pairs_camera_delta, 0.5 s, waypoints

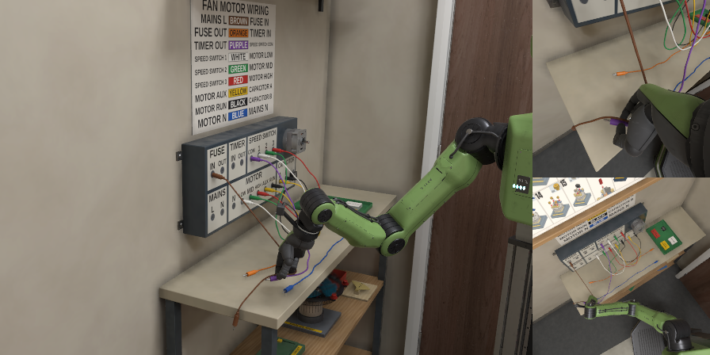R 29 257 1364, -32 93 -17, -14 13 98, 0, tips 18 35 106, 19 55 108, 6 45 63, -11 44 56. Base. Camera 647, 2 -97 -25

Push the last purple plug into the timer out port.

position x=+2 y=-7 z=-1 rotation rx=-0.6 ry=+0.8 rz=+0.9 grip=+1 thumb thumb_x=+1 thumb_y=+8 thumb_z=-4 index index_x=+2 index_y=-8 index_z=-5 middle middle_x=+0 middle_y=+0 middle_z=+0 ring ring_x=+0 ring_y=+0 ring_z=+0 | base forward=+0 left=+0 turn_left=+0.0
